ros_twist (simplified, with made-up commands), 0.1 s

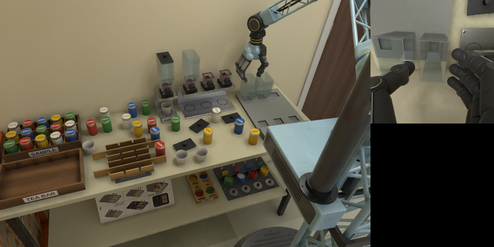R 794 10 169, 0 -3 -100, -4 100 -3, 64, tips 0 -45 176, 30 43 178, 0 42 178, -30 43 178. Base. Camera -402 600 962, 73 -15 -66, -19 -98 1

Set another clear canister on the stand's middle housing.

twist: {linear: {x: 0.004, y: 0.004, z: -0.065}, angular: {x: 0.00, y: 0.00, z: 0.00}}
gripper: {position: 0.064}
thumb: {thumb_x: 0.000, thumb_y: 0.000, thumb_z: 0.000}
index: {index_x: 0.000, index_y: 0.000, index_z: 0.000}
middle: {middle_x: 0.000, middle_y: 0.000, middle_z: 0.000}
ring: {ring_x: 0.000, ring_y: 0.000, ring_z: 0.000}
cmd_vel: {linear: {x: 0.000, y: 0.000}, angular: {z: 0.00}}
